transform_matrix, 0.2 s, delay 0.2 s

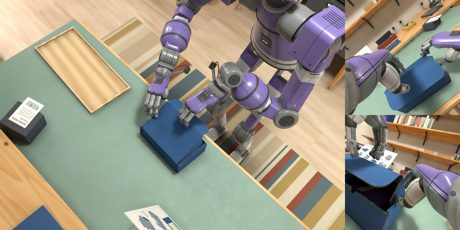R 486 -97 829, 48 47 -74, 74 23 63, 38, tips 16 25 123, 21 79 125, 4 77 125, -13 73 122. L 436 14 895, 20 -2 -98, -97 13 -20, 40, tips 15 -19 124, 21 -74 125, 4 -75 125, -13 -75 121. Base. Camera 1036 451 2167, -38 -33 -87, -74 67 7
right matrix: -0.471 0.739 0.482 0.486 0.849 0.232 0.475 -0.097 0.239 0.633 -0.736 0.829; gripper: 0.038; thumb: 0.016 0.025 0.123; index: 0.021 0.079 0.125; middle: 0.004 0.077 0.125; ring: -0.013 0.073 0.122
left matrix: -0.127 -0.971 0.204 0.436 -0.992 0.126 -0.020 0.014 -0.006 -0.205 -0.979 0.895; gripper: 0.040; thumb: 0.015 -0.019 0.124; index: 0.021 -0.074 0.125; middle: 0.004 -0.075 0.125; ring: -0.013 -0.075 0.121
base: 0.000 0.000 0.000

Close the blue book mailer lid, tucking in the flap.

right matrix: -0.470 0.742 0.479 0.486 0.850 0.233 0.473 -0.096 0.239 0.629 -0.740 0.825; gripper: 0.044; thumb: 0.015 0.019 0.124; index: 0.021 0.078 0.125; middle: 0.004 0.076 0.125
left matrix: -0.132 -0.970 0.202 0.438 -0.991 0.129 -0.027 -0.002 0.000 -0.204 -0.979 0.891
